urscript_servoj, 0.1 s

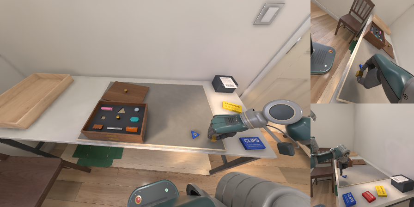R joints 110 125 -105 135 112 -76 -55, 240 -314 82, 1 0 -100, 42 91 0, 5, tips 15 32 124, 16 60 125, 7 44 64, -10 41 57, -22 41 52. Torso joints 577. Base. Head -14 49. Camera 125 -24 515, 64 -16 -75, -25 -97 0
servoj([1.9195, 2.1749, -1.8402, 2.3637, 1.9602, -1.3317, -0.9550])
rq_move(241)
set_thumb([0.015, 0.032, 0.124])
set_index([0.016, 0.060, 0.125])
set_middle([0.007, 0.044, 0.064])
set_ring([-0.010, 0.041, 0.057])
set_little([-0.022, 0.041, 0.052])
set_torso([0.577])
set_base([0.000, 0.000, 0.0000])
set_head([-0.2514, 0.8533])

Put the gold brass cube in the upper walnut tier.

servoj([1.9322, 2.0431, -1.7534, 2.3788, 2.0116, -1.3224, -0.8013])
rq_move(255)
set_thumb([0.017, 0.049, 0.118])
set_index([0.018, 0.043, 0.119])
set_middle([0.007, 0.045, 0.063])
set_ring([-0.010, 0.043, 0.056])
set_little([-0.021, 0.041, 0.052])
set_base([0.000, 0.000, 0.0003])
set_head([-0.2491, 0.8529])
